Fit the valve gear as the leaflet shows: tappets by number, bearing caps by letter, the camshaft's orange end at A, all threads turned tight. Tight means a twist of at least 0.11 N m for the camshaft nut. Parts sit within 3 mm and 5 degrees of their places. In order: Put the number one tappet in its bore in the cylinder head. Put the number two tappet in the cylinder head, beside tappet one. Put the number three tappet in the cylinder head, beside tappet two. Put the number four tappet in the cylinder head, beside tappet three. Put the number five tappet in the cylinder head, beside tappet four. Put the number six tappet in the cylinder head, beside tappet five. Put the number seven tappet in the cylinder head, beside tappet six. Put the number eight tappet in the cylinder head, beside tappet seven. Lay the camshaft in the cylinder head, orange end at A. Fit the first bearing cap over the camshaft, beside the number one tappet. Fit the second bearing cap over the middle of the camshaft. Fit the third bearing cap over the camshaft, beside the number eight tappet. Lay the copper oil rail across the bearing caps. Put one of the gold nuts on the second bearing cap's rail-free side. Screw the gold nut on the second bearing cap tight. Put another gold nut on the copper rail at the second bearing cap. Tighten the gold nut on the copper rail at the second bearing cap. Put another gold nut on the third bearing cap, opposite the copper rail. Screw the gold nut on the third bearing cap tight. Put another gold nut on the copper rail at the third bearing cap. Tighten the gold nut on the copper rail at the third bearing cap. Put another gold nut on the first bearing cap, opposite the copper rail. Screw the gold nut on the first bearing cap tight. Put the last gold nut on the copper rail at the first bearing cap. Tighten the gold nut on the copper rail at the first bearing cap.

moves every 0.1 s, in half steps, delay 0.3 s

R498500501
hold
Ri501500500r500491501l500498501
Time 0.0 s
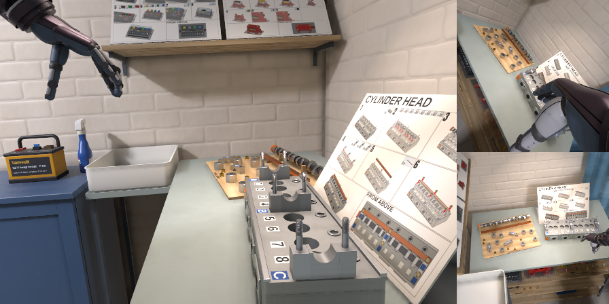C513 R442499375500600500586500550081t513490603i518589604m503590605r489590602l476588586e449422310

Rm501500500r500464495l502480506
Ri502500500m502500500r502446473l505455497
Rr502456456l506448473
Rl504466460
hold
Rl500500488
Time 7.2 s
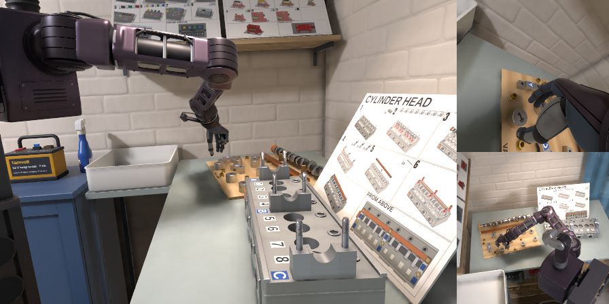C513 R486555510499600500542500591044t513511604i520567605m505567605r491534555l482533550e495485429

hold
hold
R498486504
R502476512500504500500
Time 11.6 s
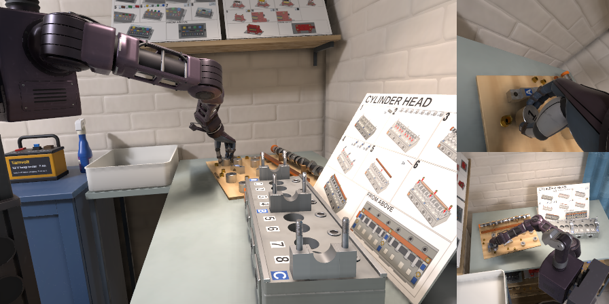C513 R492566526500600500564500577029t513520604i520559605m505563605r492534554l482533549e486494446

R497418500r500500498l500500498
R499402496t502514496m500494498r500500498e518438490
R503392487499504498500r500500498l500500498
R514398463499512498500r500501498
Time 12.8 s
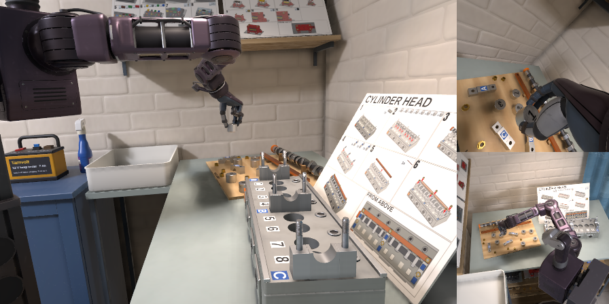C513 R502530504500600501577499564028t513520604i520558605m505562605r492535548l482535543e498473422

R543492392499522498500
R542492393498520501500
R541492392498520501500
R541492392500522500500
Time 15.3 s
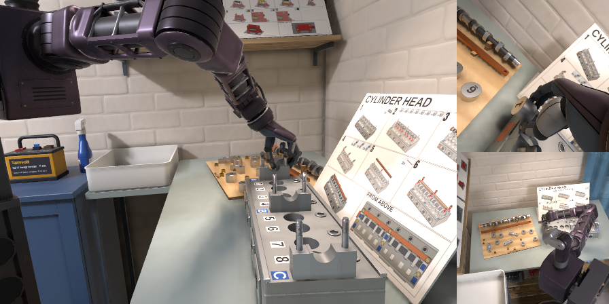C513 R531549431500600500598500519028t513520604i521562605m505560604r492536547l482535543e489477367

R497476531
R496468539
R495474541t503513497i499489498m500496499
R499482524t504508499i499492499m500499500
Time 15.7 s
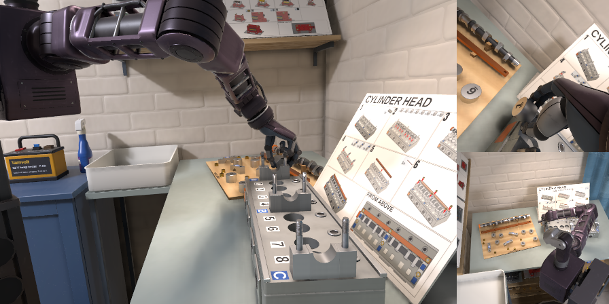C513 R532547431499600501598501518028t511521604i520561605m505560604r492536548l482535543e489477367

R501490507t504504500i499493499m500502501
Rt504505499i498492499m500502501
R498498501t502508498i498491498
Rt502511497m500499499
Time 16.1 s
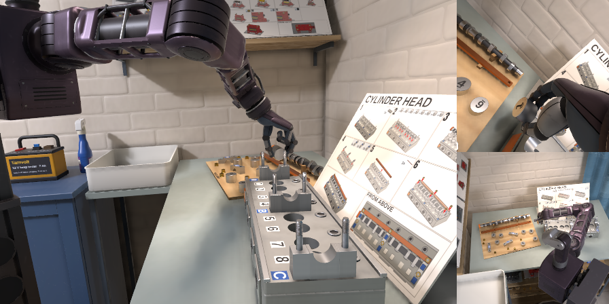C513 R531543438500600500598500519026t511521604i521562606m505557604r492536547l482535543e491477371

Rt501512497i499491498m500498499
Rt502513497i499490498m500497499
R497492500t502513497i499489498
R497482500t503514497i499488498m500498500
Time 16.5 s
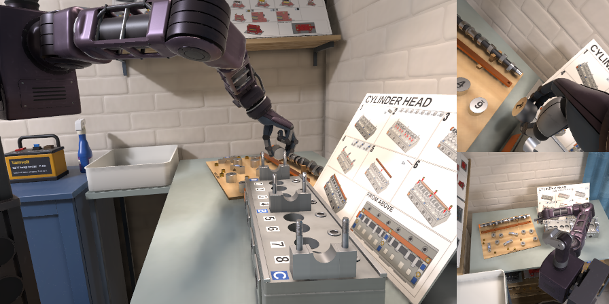C513 R531542438500600500598500519027t512520604i520562606m505558604r492536547l482535543e491477371

R491478505503500500500
R479484509508498501500i498487497m500499500
R461496516515494503500
R444510523522492505500
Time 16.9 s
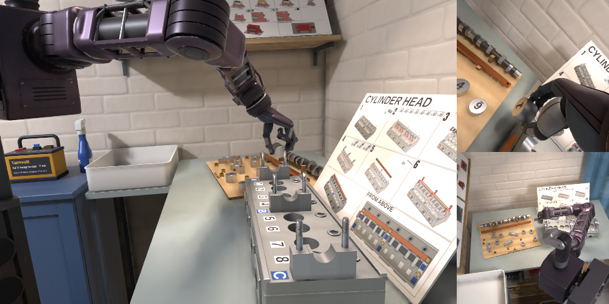C513 R531540438500600501598500519025t511522604i521562606m505556603r492536547l482535543e491477370

R435520528526492507500
R432526530526492507500
R430526531526492507500t503510497i498488497m500501500
R430526531528492508500t502509498i498488498
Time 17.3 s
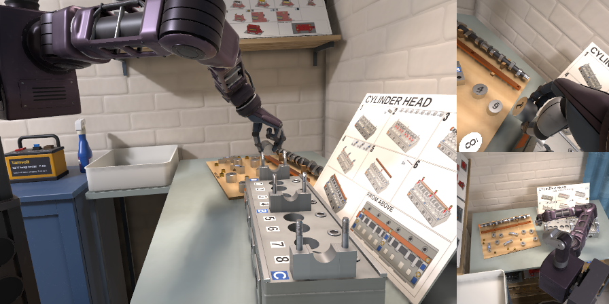C513 R523541442497599513597500523024t511522604i521562606m505555603r492536547l482535543e489476368

R430526531528492508500t502504499i499491498m500503501
R430528531528492508500t502506499
R430528531526492510500t502506499i499492499r500499501l500500501
R430528531526492510500
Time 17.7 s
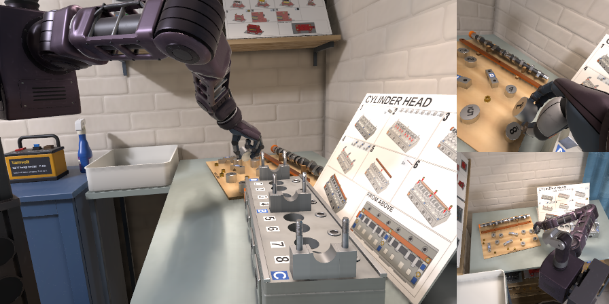C513 R508546449491595531596500528025t511521604i520562606m505556603r492536547l482535543e489478366

R430526531526492510500
R430526531526492510500
R434528530526492510500e510526525
R439528529523492509500
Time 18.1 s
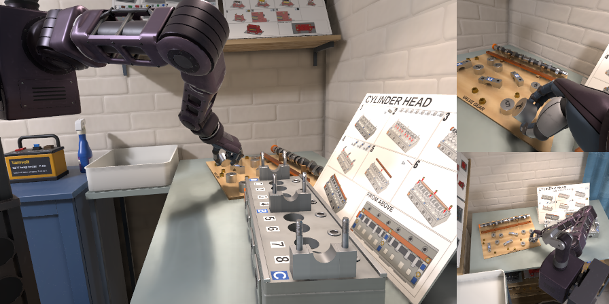C513 R494552456483586547594500534027t511520604i520561606m505558604r492536548l482535544e489481369

R445524527522492508500
R449524523519494508500
R458524519516494507500
R469526515512496505500
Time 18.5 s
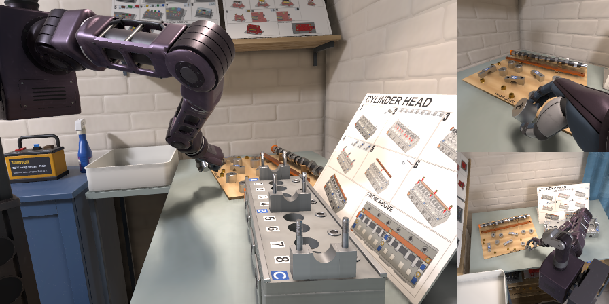C513 R481557463474576560592500539028t511519604i520561606m505558604r492535548l482535544e491488374

R479526509508498504500
R489524506e493524504
R497516503
hold
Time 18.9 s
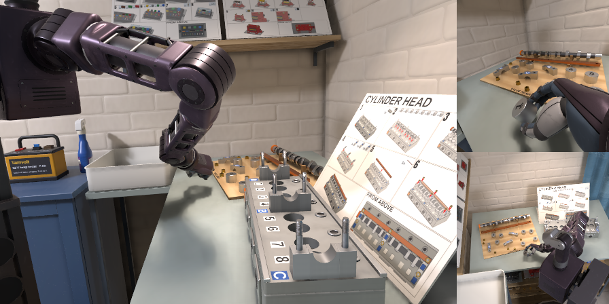C513 R473562466469567567591500542028t511519604i520561606m505558604r492535548l482535544e491495378

R498500501
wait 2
R498500501
R498502501
R498506501
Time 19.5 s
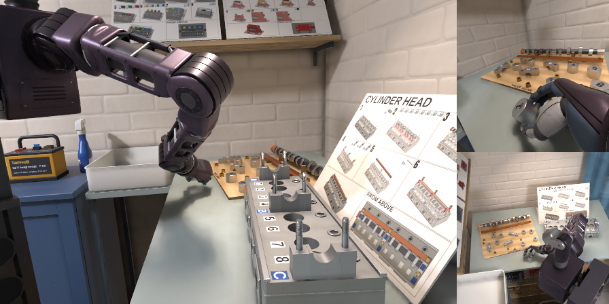C513 R472565467468567568591500542028t511519604i520561606m505558604r492535548l482535544e490499379

R498508501e495508494
R497510500e495510494
R499512498e495510497
R498512501
R498510501
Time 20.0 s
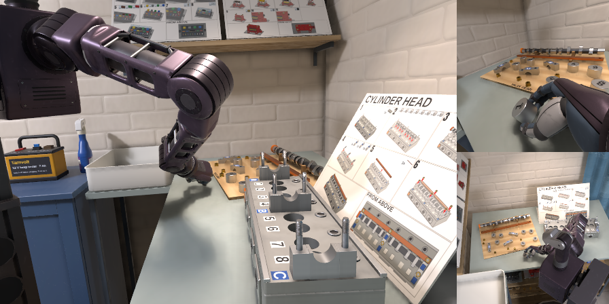C513 R472566467468567568591500543028t511519604i520561606m505558604r492535548l482535544e490500379

R498512501
R500512500
R498510501
R498508501
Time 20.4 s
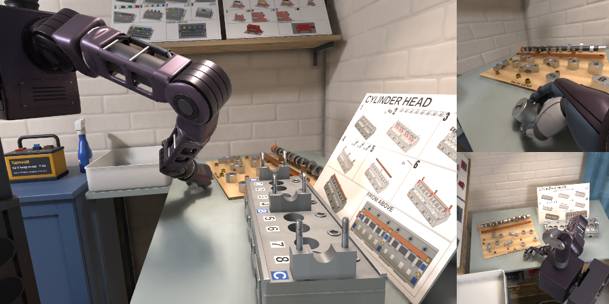C513 R472569467468567568591500543028t511519604i520561606m505558604r492535548l482535544e489502379

R497506500
R498498501t502509498
R498498501t502510498i499492498
Rm500499500r499501499l500500499
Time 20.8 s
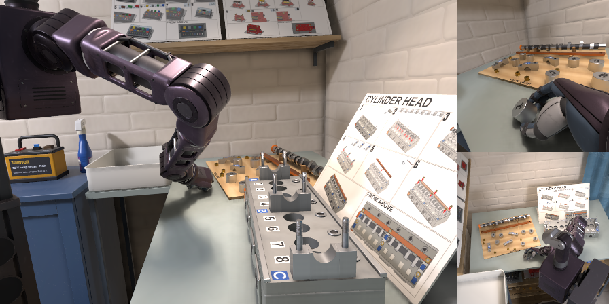C513 R472571467469567568591500542027t511519604i520561606m505558604r492535548l482535544e489503380

hold
hold
hold
Rt501506499i500494499
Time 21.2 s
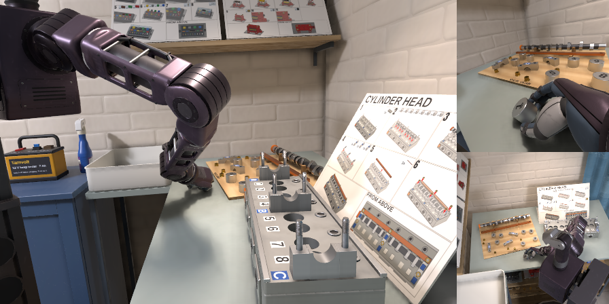C513 R472571467468567568591500542027t511520604i520561606m505558604r492536548l482535544e489503380

Rt500502500i500498500
Rt500499500i500501500m500502500
Rt500497500i499504500m500504500
Rt501495500i499505500m500506500
Rt502490500i500509499m500510501r500500501l500500501
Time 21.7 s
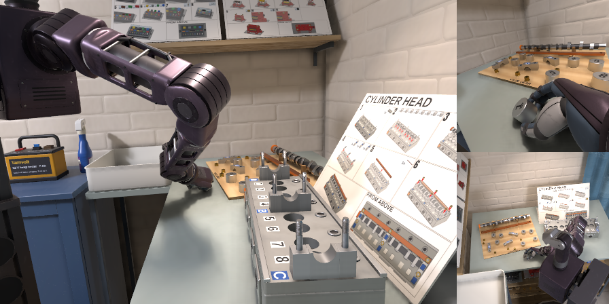C513 R472571467468567568591500542027t511520604i521562606m505557604r491536547l481535543e489503380

Ri500505499r501497503l501498504
Rt501495500r500499503l501499503
Rm500504500r500498505l501498503
Rl500500504
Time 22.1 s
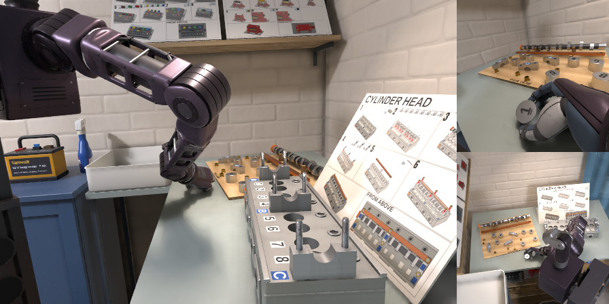C513 R472571467468567568591500542038t511514604i520567606m505564605r491536548l481535543e489503380

Rr500499504
Rr500500502
R498498501497500500500m499500500r500500502
R498492501493500498500
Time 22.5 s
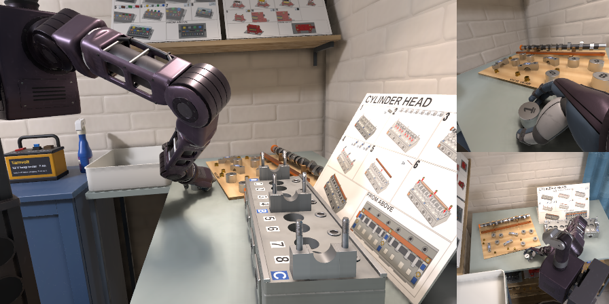C513 R472571467468567568591500542048t512509604i520570605m506570605r491534553l482533547e489503380

R498486501488502495500
R497482503481502490500m500499500
R497482503476502489500
R498482504471504487500
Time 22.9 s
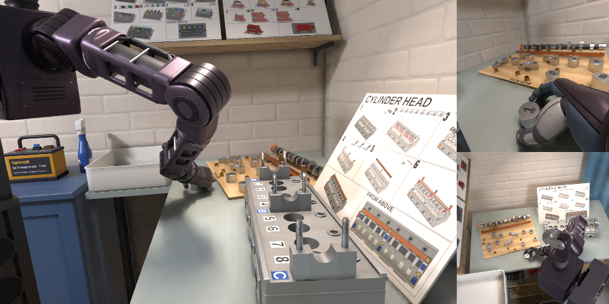C513 R472570467469568566591500542048t512509604i520570605m505570605r491534555l482533550e489502380

R498482504471504487500
R495482504471502487500
R497484503471502487500
R498484504470504488500
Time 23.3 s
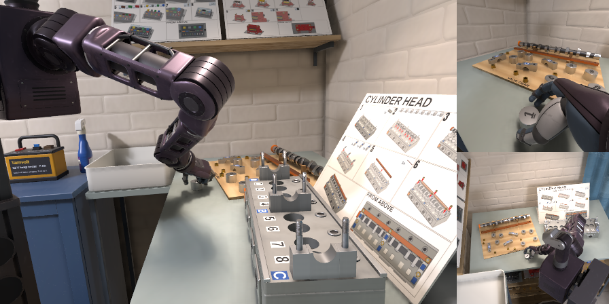C513 R472567466476580555592500540048t512509604i520570605m505570605r491534555l482533550e491500383

R497484505473504489500
R495486504477502491500e510496538
R497490503484500493500
R483496511490500500500e513480551
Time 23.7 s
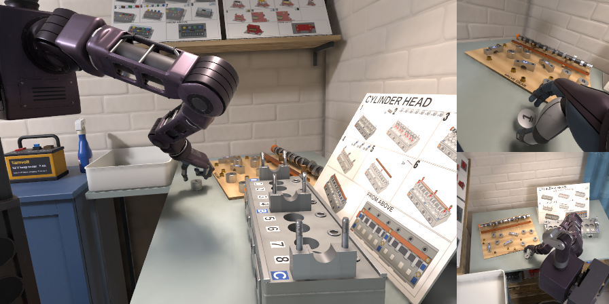C513 R472564466484591538592500538048t512509604i520570605m505570605r491534555l482533550e493499389

R471500516493498504500e525440596
R495494504488500495500e528388629
R518486493479504486500e510372642
R518482493472506484500e491386634
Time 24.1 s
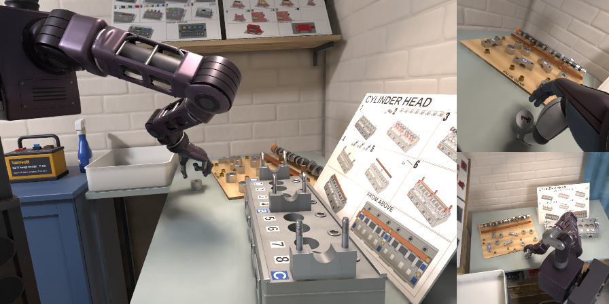C513 R471562467488596526593501538048t512509604i520570605m505570605r491534555l482533550e495498398

R506482498469506487500
R500482503470504488500e468442591
R497488503479502494500e474456566
Re487480529
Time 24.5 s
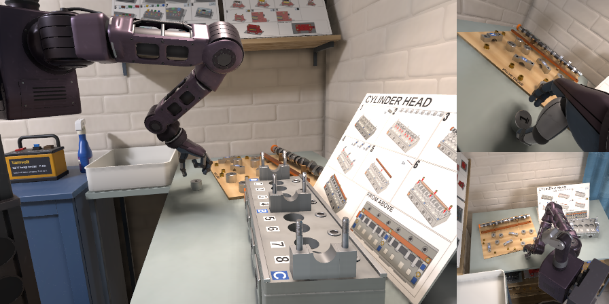C513 R472560467494599514593500536048t512509604i520570605m505570605r491534555l482533550e497476425

hold
hold
R496512501t501503500i500498500m500499500
R493522504t501508500i500496500m500497500r500500498l501500499
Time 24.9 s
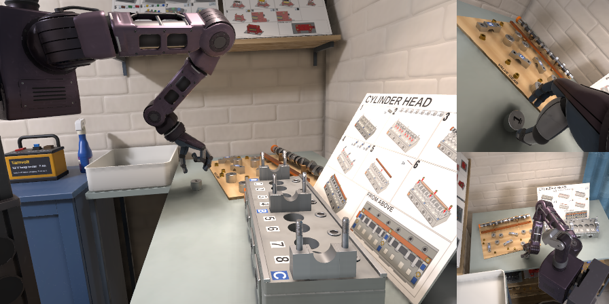C513 R472558467500600500594500535048t512509604i520570605m505570605r491534555l482533550e493468437

R493528504t500503500i500498500m500499500r500501500l501500500
R497528503t500499500m500499500r500500501
R498528501r500500501
R497528500
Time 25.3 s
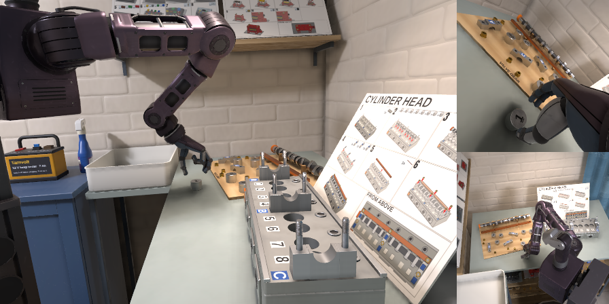C513 R472560467500600500594500535044t513512604i520568605m505569605r491534555l482533550e493470437

R497520500
R498512501
hold
hold
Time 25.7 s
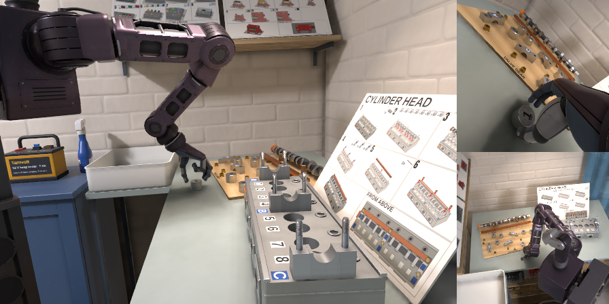C513 R472566467499600500594501535044t513511604i520567605m505568605r492534556l482533550e493475439

hold
Rt500505500i500495500m500495500
hold
Rt500505500m500495500
R497500500t500504500i500496500m500495500
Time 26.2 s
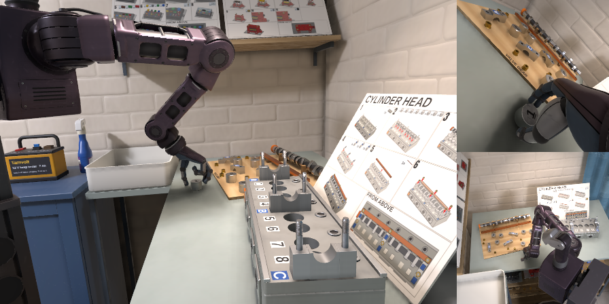C513 R472568467500600500594500535044t513511604i520568605m505568605r492534556l482533550e492477439

Rt500504500i500496500m500496500
Rt500504500i500496500m500495500
Rt500499500i500496500m500501500
Rt500504499i500499500m500498499
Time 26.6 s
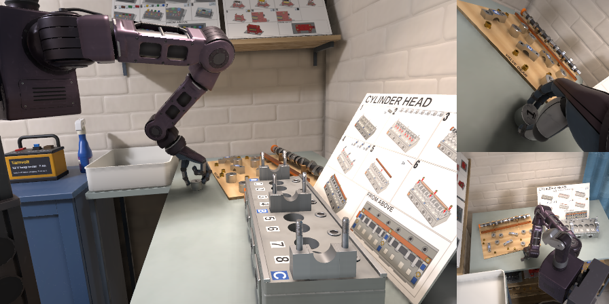C513 R472568467500600500594500535033t513516604i520562605m505562605r492534556l482533550e492477439

Rt501510498i499497499m500496498r500500498l500500499
Rt501517496i499495499m500493498l500500498
R498490501t501515497i499494499r500500497
R498472501i499493499m500492498l500500498e500476500
